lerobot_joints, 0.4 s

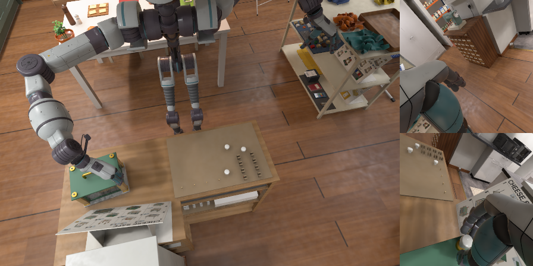R joints 112 64 -100 92 113 -49 -42, 744 -346 187, 1 -1 -100, 51 86 0, 34, tips 21 31 153, 33 85 155, 9 85 155. L joints 89 136 -63 128 74 -72 69, 267 739 410, 0 1 -100, -38 -92 -1, 119, tips 22 14 152, 30 -130 154, 6 -130 154. Torso joints 489. Base. Camera 1173 58 1210, -52 3 -86, 12 99 -4
{"right_j1.pos": 111.7, "right_j2.pos": 63.7, "right_j3.pos": -100.3, "right_j4.pos": 91.5, "right_j5.pos": 113.2, "right_j6.pos": -49.2, "right_j7.pos": -42.4, "right_grip.pos": 28, "right_thumb_x.pos": 21.4, "right_thumb_y.pos": 30.8, "right_thumb_z.pos": 153.3, "right_index_x.pos": 33.5, "right_index_y.pos": 84.7, "right_index_z.pos": 154.5, "right_middle_x.pos": 8.8, "right_middle_y.pos": 85.2, "right_middle_z.pos": 154.7, "left_j1.pos": 88.5, "left_j2.pos": 136.1, "left_j3.pos": -63.4, "left_j4.pos": 127.8, "left_j5.pos": 74.2, "left_j6.pos": -72.1, "left_j7.pos": 69.1, "left_grip.pos": 100, "left_thumb_x.pos": 21.5, "left_thumb_y.pos": 13.6, "left_thumb_z.pos": 151.9, "left_index_x.pos": 29.9, "left_index_y.pos": -129.6, "left_index_z.pos": 153.6, "left_middle_x.pos": 5.8, "left_middle_y.pos": -130.1, "left_middle_z.pos": 154.5, "t1.pos": 489.1, "forward.pos": 0.0, "left.pos": 0.0, "turn_left.pos": 0.0}

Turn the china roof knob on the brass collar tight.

{"right_j1.pos": 107.2, "right_j2.pos": 54.0, "right_j3.pos": -93.7, "right_j4.pos": 75.0, "right_j5.pos": 126.2, "right_j6.pos": -77.2, "right_j7.pos": -86.2, "right_grip.pos": 28, "right_thumb_x.pos": 21.3, "right_thumb_y.pos": 30.7, "right_thumb_z.pos": 153.3, "right_index_x.pos": 34.0, "right_index_y.pos": 85.2, "right_index_z.pos": 155.0, "right_middle_x.pos": 8.8, "right_middle_y.pos": 85.1, "right_middle_z.pos": 154.8, "left_j1.pos": 88.5, "left_j2.pos": 136.0, "left_j3.pos": -63.5, "left_j4.pos": 127.7, "left_j5.pos": 74.1, "left_j6.pos": -72.1, "left_j7.pos": 69.1, "left_grip.pos": 100, "left_thumb_x.pos": 21.5, "left_thumb_y.pos": 13.6, "left_thumb_z.pos": 151.9, "left_index_x.pos": 29.9, "left_index_y.pos": -129.6, "left_index_z.pos": 153.6, "left_middle_x.pos": 5.8, "left_middle_y.pos": -130.1, "left_middle_z.pos": 154.5, "t1.pos": 489.7, "forward.pos": 0.0, "left.pos": 0.0, "turn_left.pos": 0.0}
